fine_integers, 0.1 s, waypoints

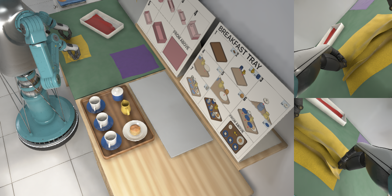R 289 -158 15, 1 0 -100, 94 -33 1, 0, tips 12 43 125, 19 50 125, 4 49 125. L 358 42 14, 1 -1 -100, -95 33 -1, 0, tips 16 -53 122, 21 -65 124, 4 -59 124. Base. Camera -395 -1561 1392, 44 46 -77, 72 -70 -1
28908,-15810,1531,25607,18142,90,0,1240,4267,12509,1941,5000,12534,358,4909,12461,35843,4194,1438,-18236,25574,-167,0,1587,-5346,12163,2080,-6479,12439,392,-5924,12413,0,0,0

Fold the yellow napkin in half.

28945,-15793,1554,25523,18255,-20,2375,1534,2578,12366,2123,6616,12475,415,6662,12517,36141,4212,1794,-18233,25615,-62,2170,1476,-2825,12402,2112,-6459,12516,393,-6536,12507,14,64,6
